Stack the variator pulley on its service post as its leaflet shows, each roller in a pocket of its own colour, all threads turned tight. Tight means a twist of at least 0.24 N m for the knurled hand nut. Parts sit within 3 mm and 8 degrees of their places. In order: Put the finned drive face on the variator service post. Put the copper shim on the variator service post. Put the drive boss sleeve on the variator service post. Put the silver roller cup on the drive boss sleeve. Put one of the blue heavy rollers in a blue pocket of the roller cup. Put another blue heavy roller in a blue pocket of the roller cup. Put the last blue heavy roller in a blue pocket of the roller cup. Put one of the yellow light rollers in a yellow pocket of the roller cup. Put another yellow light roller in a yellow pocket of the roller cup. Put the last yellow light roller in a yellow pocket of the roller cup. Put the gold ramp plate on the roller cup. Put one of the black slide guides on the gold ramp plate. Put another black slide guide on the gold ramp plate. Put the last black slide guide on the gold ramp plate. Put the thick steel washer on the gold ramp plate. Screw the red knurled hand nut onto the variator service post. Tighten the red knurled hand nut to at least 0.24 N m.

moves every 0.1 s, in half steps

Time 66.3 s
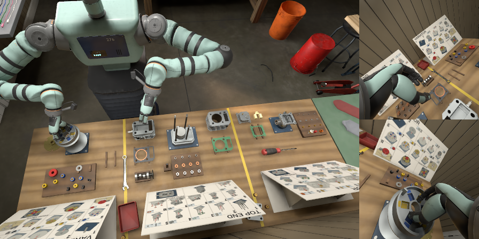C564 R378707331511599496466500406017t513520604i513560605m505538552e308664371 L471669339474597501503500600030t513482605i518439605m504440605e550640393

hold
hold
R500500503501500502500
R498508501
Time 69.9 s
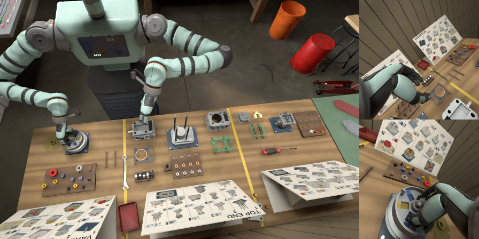C564 R377723331518598493465500406024t513514605i513564605m505538552e306671378 L471670339474597501503500600030t513482605i518439605m504440605e550640393

R500490503
R500478503
R500464500i500501500m500499504
R499450496499500498500m500498506
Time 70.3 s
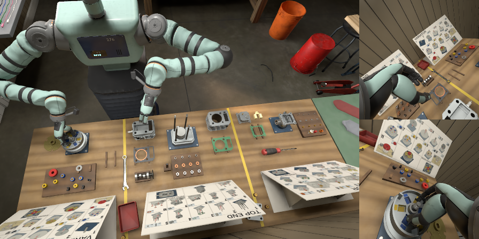C564 R377718331519598493465500406024t513513605i513563605m505537554e306669378 L471670339474597501503500600030t513482605i518439605m504440605e550640393

R499450480497498490500t500501500m500499507
R501464453494496479500i500501500m500500505
R499488432489492470500m500500504
R498512417487490464500e490494513
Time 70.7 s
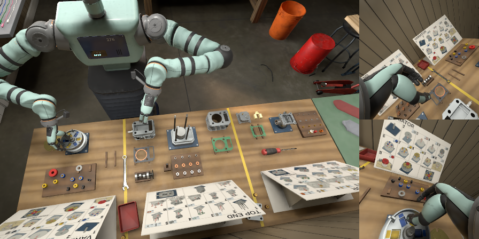C564 R378713319536593489469501405024t513514605i513564605m505536561e303663378 L471670339474597501503500600030t513482605i518439605m504440605e550640393

R498530410485492461500m500500502e499512508
R498542410486492460500e511532504
R497546413487492462500
R499548414489492460500
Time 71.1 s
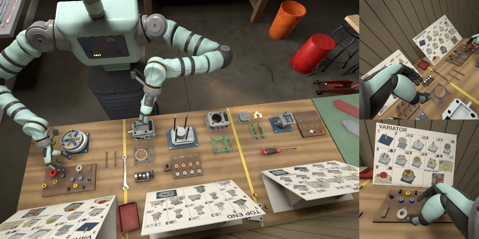C564 R379722298562577486476501403024t513514605i513564605m505536562e305669378 L471669339474597501503500600030t513482605i518439605m504440605e550640393

R499542424490492465500
R499532444492494473500
R500518467493498485500
R499506488
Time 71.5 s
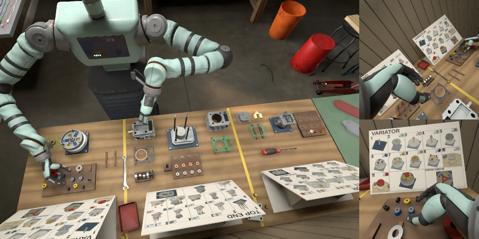C564 R379728287575565485480500402024t513514605i513564605m505536562e311673373 L471670339474597501503500600030t513482605i518439605m504440605e550639393

R500500500499502498500
hold
hold
hold
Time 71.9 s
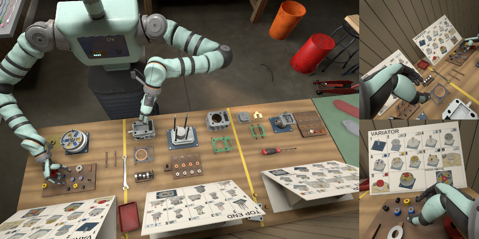C564 R379728287575564484479500402024t513514605i513564605m505536562e311674373 L471669339474597501503500600030t513482605i518439605m504440605e550639393

hold
R503500500t500503500i500497500
R507502499t500505500i500495500
R512506496
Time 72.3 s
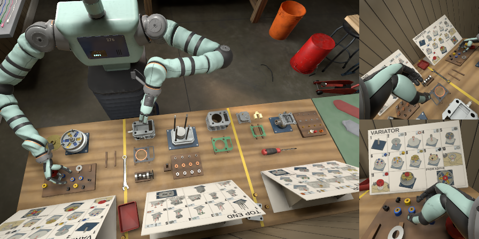C564 R380729287575564484479500402019t513517605i513561605m505536562e312674373 L471669339474597501503500600030t513482605i518439605m504440605e550639393

R516510495t500505499i500495499
R516514495t500501500i500499500
R512516496497498500500t500504499i500495499
R507512499t500510498i501490498m500500498
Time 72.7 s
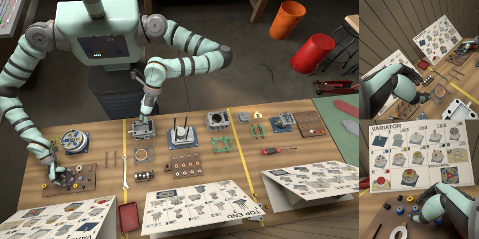C564 R383733285575564484480500402013t513521604i513557605m505536562e316678371 L471670339474597501503500600030t513482605i518439605m504440605e550639393

R501508502500500500500t500501500i500499500m500501500
R501504502t499497501i499504501m500500501
Rt499494501i499507501m500500501
Ri499503501
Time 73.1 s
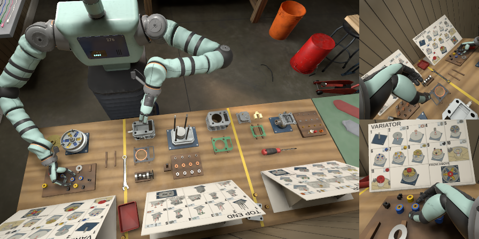C564 R384734285575564484480500402015t513520604i513559605m505537563e316678371 L471669339474597501503500600030t513482605i518439605m504440605e550639393

Rt500499500i500501500
Rt500504500i500498500
Rt500506500i500494500
Ri500495500
Rt500504500i500495500
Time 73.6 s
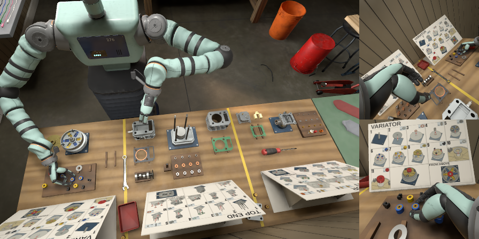C564 R384734285575564484480500402009t513524604i513555606m505536562e316678371 L471669339474597501503500600030t513482605i518439605m504440605e550639393

Rt500504500i500495500
Rt500504500
Rt500501499i500497499
Rt500505498i501493497m500500499
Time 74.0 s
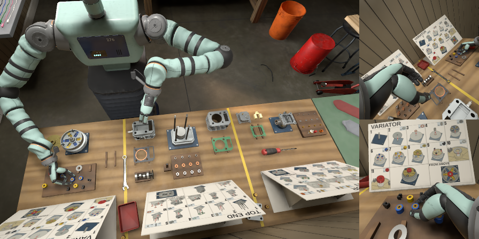C564 R384734285575564484480500402007t513525605i513553606m505536562e316678371 L471669339474597501503500600030t513482605i518439605m504440605e550639393

Rt501510497i502490496m500500497
Rt501511497
R500496503m500500497
R500488503m500500497
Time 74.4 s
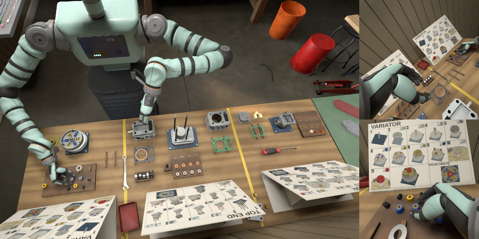C564 R383734285575564484480500402005t513526604i513551605m505537559e316678371 L471670339474597501503500600030t513482605i518439605m504440605e550639393

R498478504500498503500
R489470509502492516500m500500497
R477468516505484529500
R463470527505474545500
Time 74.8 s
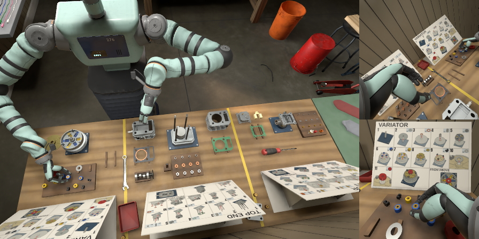C564 R380729288565576492489499401005t513526604i513551605m505537556e312669368 L471669339474597501503500600030t513482605i518439605m504440605e550639393

R450474534506468559500m500500498
R446480538502466564500e492388471
R447486539498464565500e494418487
R448492541495464565500t502510497m500501498e495444497
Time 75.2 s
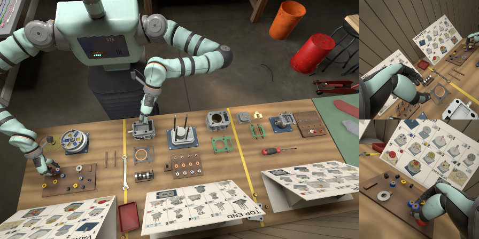C564 R366726296523597502515499401005t513526604i513552605m505537554e309647364 L471669339474597501503500600030t513482605i518439605m504440605e550639393

R449498542491464563500
R449504542486464562500
R448510544480466562500
R446518545476466560500
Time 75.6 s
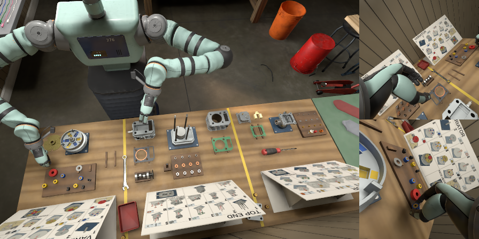C564 R355728303482598492538499407006t513527604i513552605m505538553e306642367 L471669339474597501503500600030t513482605i518439605m504440605e550639393

R448524544475466558500
R452528543474468551500
R459530538474474541500
R473526524481484525500t501508498i501492498
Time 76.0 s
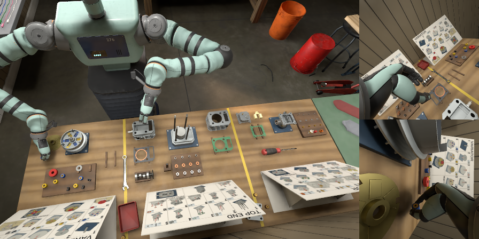C564 R342735312451579463560500420006t513527604i513552605m505538553e302648373 L471669339474597501503500600030t513482605i518439605m504440605e550640393

R489518511491492512500t501507498i501493498
R497508505t500503499i500497499m500500501
Ri500496499m500500502
R501498502
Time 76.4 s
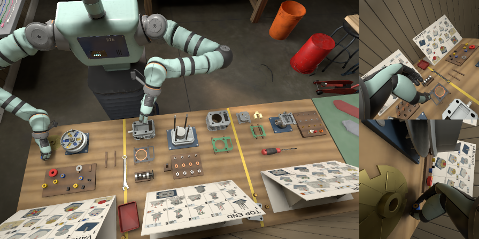C564 R341737312450577460562500421007t513526604i513552605m505538553e302650374 L471670339474597501503500600030t513482605i518439605m504440605e550640393

Rm500499502
hold
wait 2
R500496500
hold
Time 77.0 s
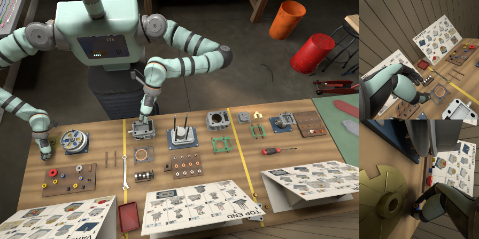C564 R341737312450577461562500421006t513526604i513553605m506537555e302650374 L471669339474597501503500600030t513482605i518439605m504440605e550640393

hold
hold
R501498502t500502500i500498500
Rt500501500i500499500
Rt500499500i500501500
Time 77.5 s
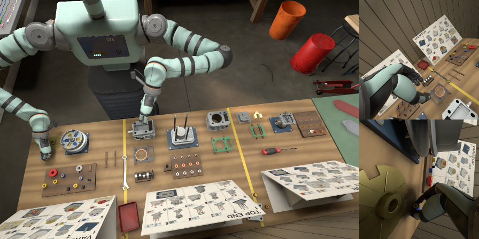C564 R341737312450577461562500421007t513526604i513553606m506537555e302650374 L471669339474597501503500600030t513482605i518439605m504440605e550640393

Rt500498500i500502500
Rt500497500i500502500
Rt500497500i500503500
hold
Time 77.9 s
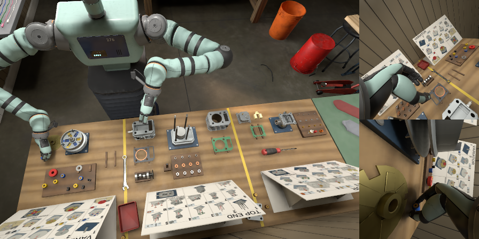C564 R341737312450577461562500421012t513522604i513556605m506537555e302650374 L471669339474597501503500600030t513482605i518439605m504440605e550640393

hold
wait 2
R500492503
R500484503
R500476500500510497500t500499500i500501500m500500503e502484493
